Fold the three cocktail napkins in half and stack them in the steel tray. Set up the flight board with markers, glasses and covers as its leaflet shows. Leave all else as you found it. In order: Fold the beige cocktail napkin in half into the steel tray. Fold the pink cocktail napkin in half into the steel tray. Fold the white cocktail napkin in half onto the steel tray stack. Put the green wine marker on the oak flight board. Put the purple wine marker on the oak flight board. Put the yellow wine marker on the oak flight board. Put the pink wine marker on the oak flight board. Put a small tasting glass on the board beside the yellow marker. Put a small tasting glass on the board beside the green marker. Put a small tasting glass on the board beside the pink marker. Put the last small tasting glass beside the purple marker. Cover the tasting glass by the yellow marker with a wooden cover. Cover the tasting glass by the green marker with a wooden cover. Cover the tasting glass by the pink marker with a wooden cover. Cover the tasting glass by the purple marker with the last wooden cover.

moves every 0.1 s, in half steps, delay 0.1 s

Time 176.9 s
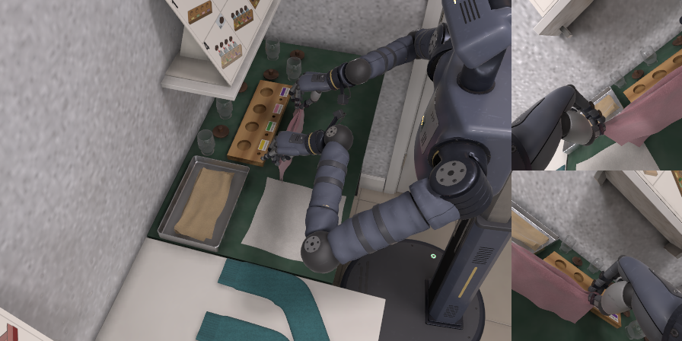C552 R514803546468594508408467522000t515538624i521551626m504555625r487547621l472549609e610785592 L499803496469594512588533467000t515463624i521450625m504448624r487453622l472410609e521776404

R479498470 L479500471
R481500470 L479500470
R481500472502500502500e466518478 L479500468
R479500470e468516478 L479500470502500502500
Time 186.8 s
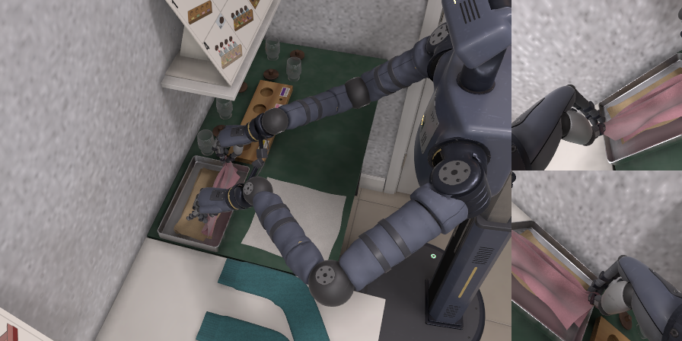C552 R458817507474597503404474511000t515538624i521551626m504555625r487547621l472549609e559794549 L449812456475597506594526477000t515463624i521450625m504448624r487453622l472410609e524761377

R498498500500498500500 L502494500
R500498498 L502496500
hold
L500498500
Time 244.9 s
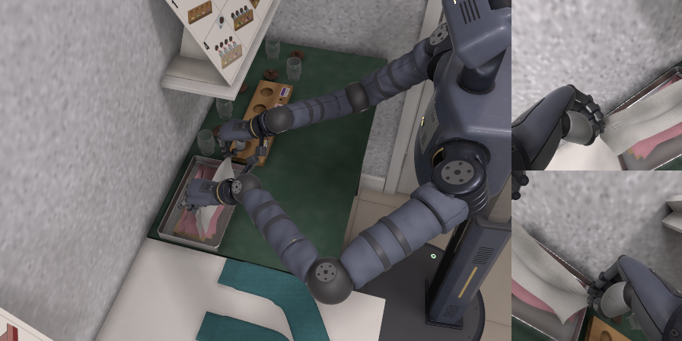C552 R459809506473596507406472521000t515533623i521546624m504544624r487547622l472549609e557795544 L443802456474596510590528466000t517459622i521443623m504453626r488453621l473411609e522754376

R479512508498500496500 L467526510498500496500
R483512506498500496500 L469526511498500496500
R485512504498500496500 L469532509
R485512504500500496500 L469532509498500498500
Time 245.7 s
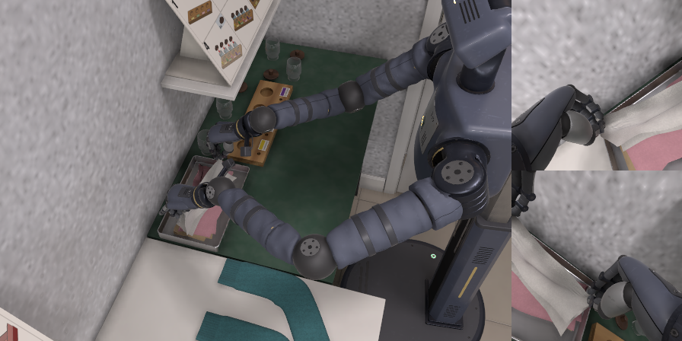C552 R452815508479598505405478521000t515533623i521546624m504544624r487547622l472549609e553791542 L430814461480598508591521465000t517459622i521443623m504453626r488453621l473411609e516757390

L494506501
L498500500500500500500
hold
hold
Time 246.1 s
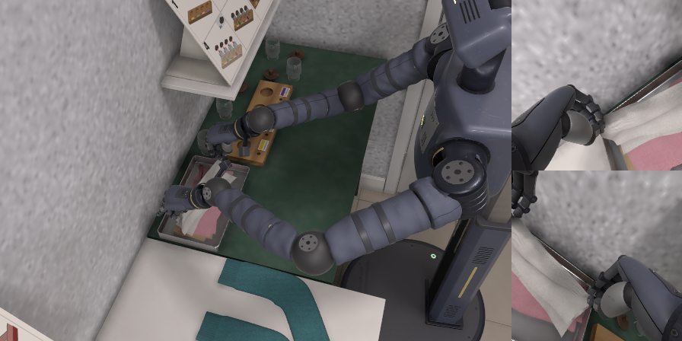C552 R451815508480598505405479522000t515533623i521546624m504544624r487547622l472549609e552791541 L428815461481598507591521465000t517459622i521443623m504453626r488453621l473411609e516757392

L500500500
hold
R502500500 L502498500
R504498498 L504494498
R506496499 L508488497
R508496499 L513482495
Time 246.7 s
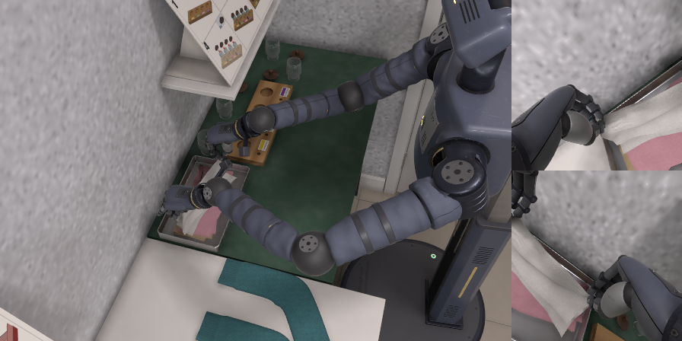C552 R451815508480598505405479522000t515533623i521546624m504544624r487547622l472549609e553791542 L429815461481598507591521465000t517459622i521443623m504453626r488453621l473411609e516757392

R510494497 L517478496
R513492495500500502500 L521476496500500502500
R513494495 L523474494
R515494496 L527474493
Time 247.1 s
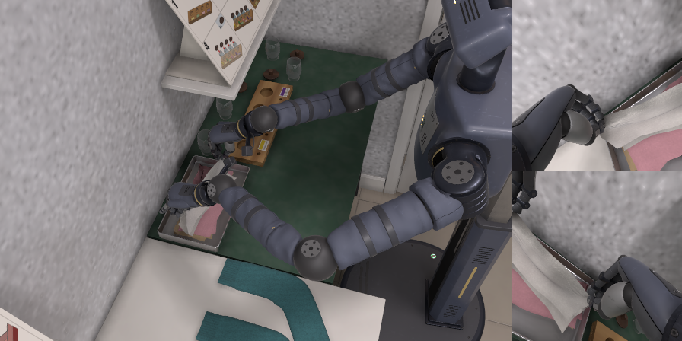C552 R453814507479598505405479522000t515533623i521546624m504544624r487547622l472549609e554792542 L432810460480598507591521465000t517459622i521443623m504453626r488453621l473411609e517756388

R514494498 L527476491502500500500
R514494498502500502500 L529480491e509488473
R513494495 L531482491e509486473
R513496495 L531484491500500502500
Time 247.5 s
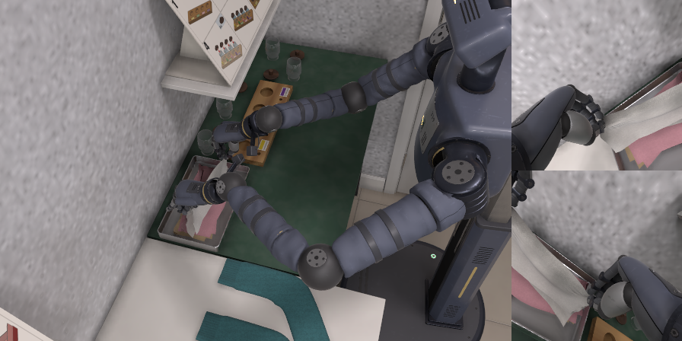C552 R456813507478597505405478521000t515533623i521546624m504544624r487547622l472549609e555793543 L438805458479597508591522466000t517459622i521443623m504453626r488453621l473411609e519754382

R515498496 L531486491
R515496496 L531486491
R513496495500500502500 L531488491500500500500
R510498497 L527490493
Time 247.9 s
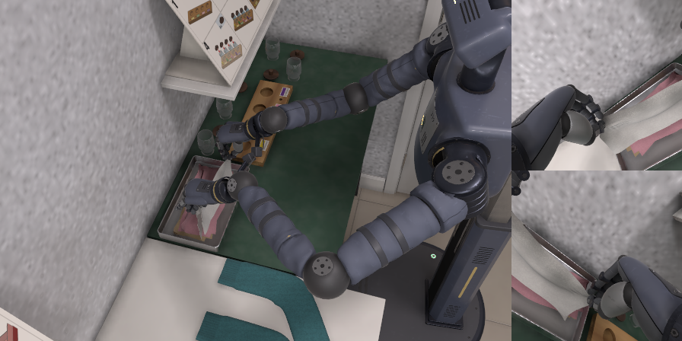C552 R459812506478597505405477521000t515533623i521546624m504544624r487547622l472549609e557794543 L444802456478597508591523466000t517459622i521443623m504453626r488453621l473411609e521752376

R508498499 L521492494
R506498499 L515494496500500500500
L508496497
hold
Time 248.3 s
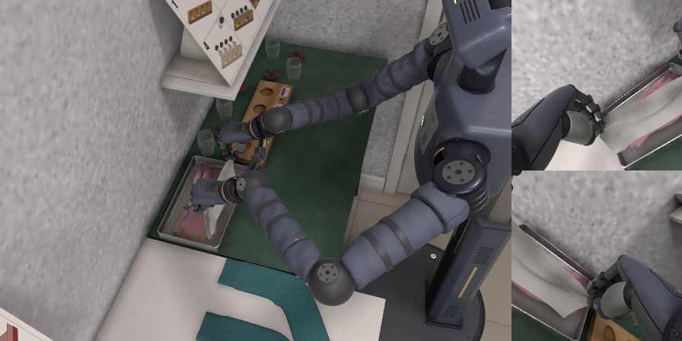C552 R461811505477597505405476521000t515533623i521546624m504544624r487547622l472549609e558795543 L449800455478597508591524466000t517459622i521443623m504453626r488453621l473411609e523752373

hold
hold
hold
hold
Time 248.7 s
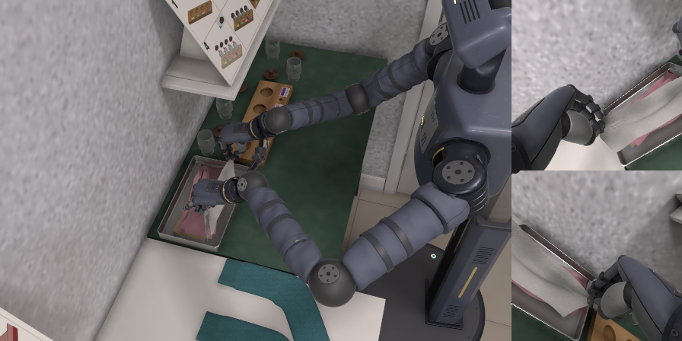C552 R461811505477597505405476521000t515533623i521546624m504544624r487547622l472549609e558795543 L449800455478597508591524466000t517459622i521443623m504453626r488453621l473411609e524752373

hold
hold
R502500500
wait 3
L502504500
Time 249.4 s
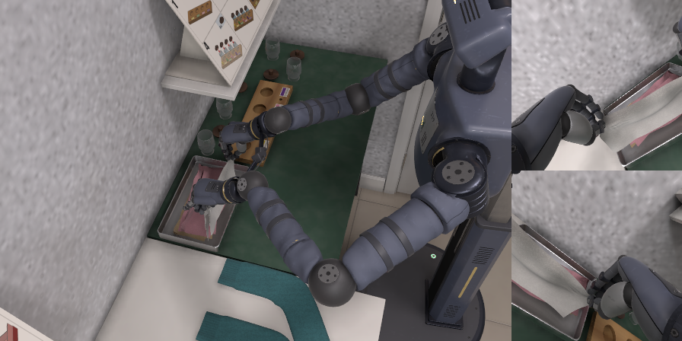C552 R461811505477597505405476521000t515533623i521546624m504544624r487547622l472549609e558795543 L449800455478597508591524466000t517459622i521443623m504453626r488453621l473411609e524752373

L502510500
L502516500
R500500500 L500520498
L498524500
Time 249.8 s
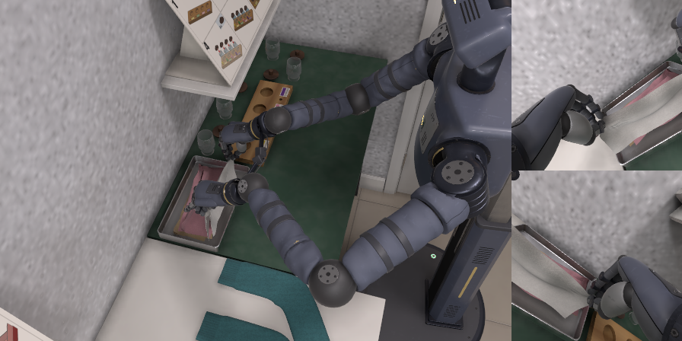C552 R461811505477597505405476521000t515533623i521546624m504544624r487547622l472549609e558795543 L450803455478597508591524466000t517459622i521443623m504453626r488453621l473411609e524753373

R498502500500500498500 L496528502500500498500
L494530503
R498502502498500498500 L488528503498500498500
R498502502 L483526506e490502517
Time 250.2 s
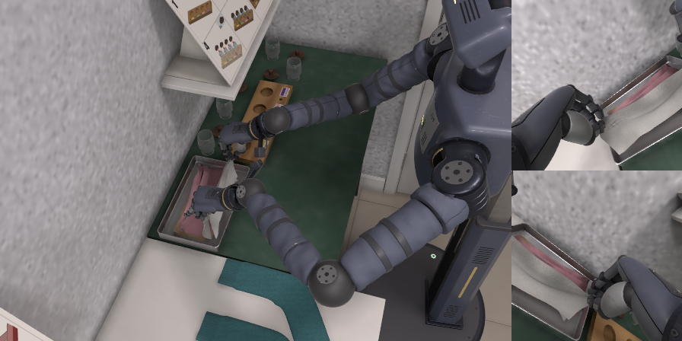C552 R461812505478597505405477521000t515533623i521546624m504544624r487547622l472549609e557795543 L448809455479597508591522466000t517459622i521443623m504453626r488453621l473411609e524756374

R498502502 L481524506
R498504500500500498500e496494504 L481518506
L485516504500500498500
L490512503
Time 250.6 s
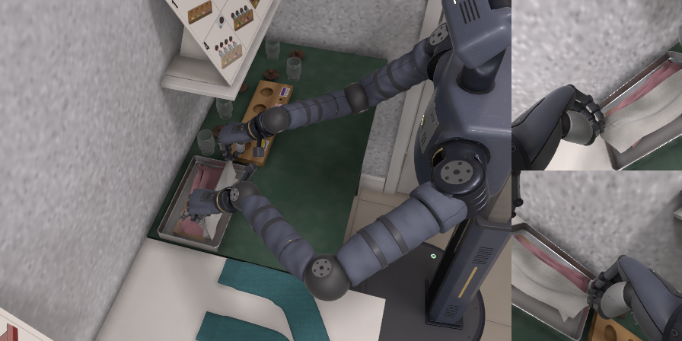C552 R460812505479598505405479522000t515533623i521546624m504544624r487547622l472549609e557795543 L445813456480598507591522465000t517459622i521443623m504453626r488453621l473411609e522757378

R500500502 L494508501
L496504502
hold
hold
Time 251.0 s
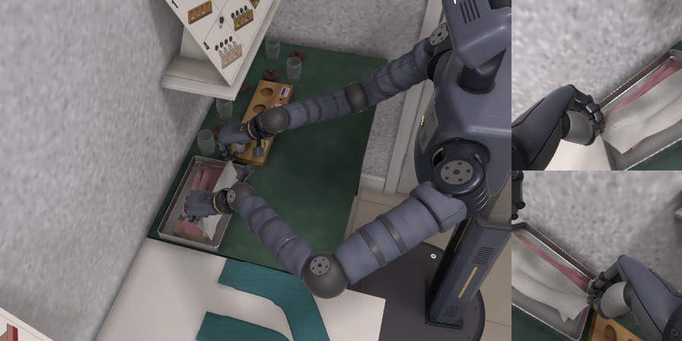C552 R460813506479598505405479522000t515533623i521546624m504544624r487547622l472549609e557794544 L443815457481598508592521466000t517459622i521443623m504453626r488453621l473411609e521757380

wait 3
R498502500 L500502500
R494504501 L496508502
R492506501498500498500 L494514503498500498500
R490510503 L490518503
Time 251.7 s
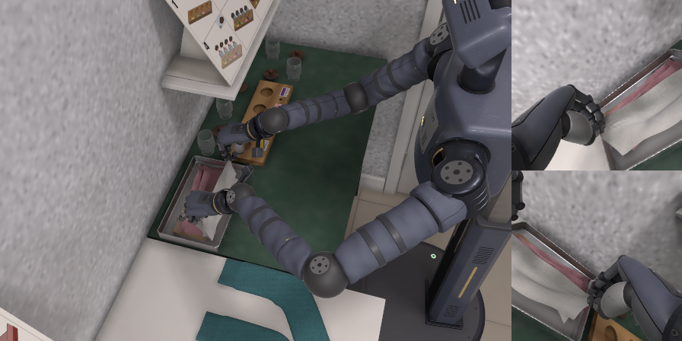C552 R460813506479598505405479522000t515533623i521546624m504544624r487547622l472549609e557794544 L443816457481598507592521466000t517459622i521443623m504453626r488453621l473411609e521758380

R483514504498500498500 L487520505
R479516506500500496500 L485522504500502498500
R477518507 L483520504498502498500
R477518507498500498500 L481518504498500498500
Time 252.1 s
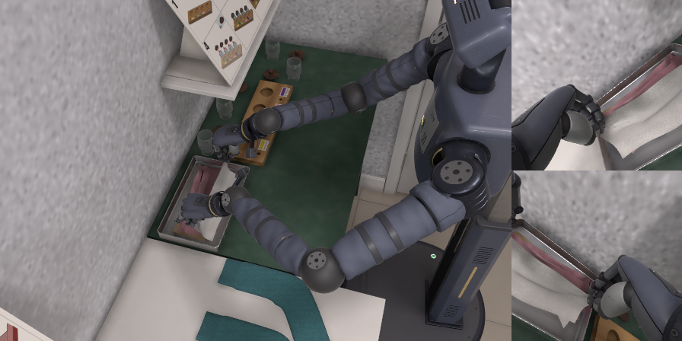C552 R456816507482598504404482522000t515533623i521546624m504544624r487547622l472549609e555793542 L440821457482598507592519465000t517459622i521443623m504453626r488453621l473411609e520759383

R475518507 L483516506
R475518507 L485514506500500498500
R477520507500500498500 L485514506
R479520508 L485512504
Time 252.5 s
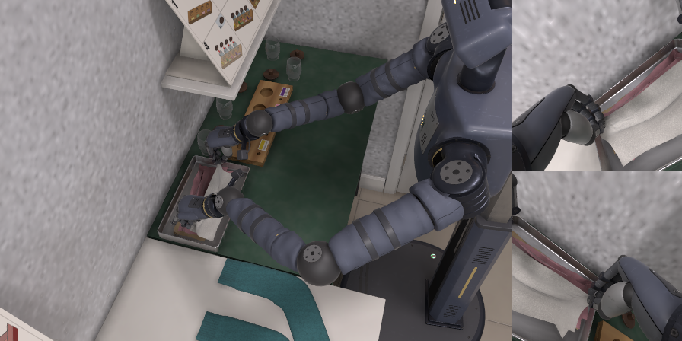C552 R451820508483599503404483522000t515533623i521546624m504544624r487547622l472549609e552791541 L436824459484599506592517464000t517459622i521443623m504453626r488453621l473411609e518760388

R477518507 L485514504
R477520507 L486514502498500498500
R479520506500500498500 L487514505
R479520508 L487512505
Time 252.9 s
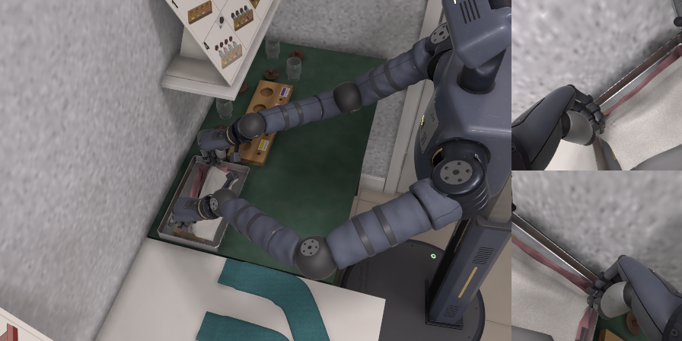C552 R446825510484599504404484522000t515533623i521546624m504544624r487547622l472549609e550789539 L433827460485599506592516464000t517459622i521443623m504453626r488453621l473411609e517761392

R479520508498500498500 L487514505500498498500
R481522506 L487514505
R483520504 L490514503498500498500
R485516504 L492512503
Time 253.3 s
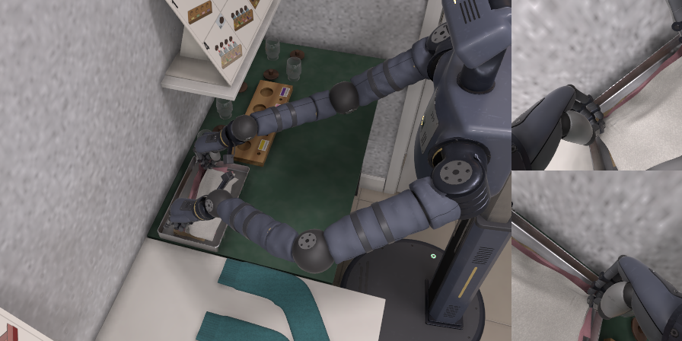C552 R441829511486599503403486522000t515533623i521546624m504544624r487547622l472549609e547786536 L430830460486599506592515465000t517459622i521443623m504453626r488453621l473411609e516762396

R490512503 L494508501
R492508501500500498500 L496506502
R496504502
hold
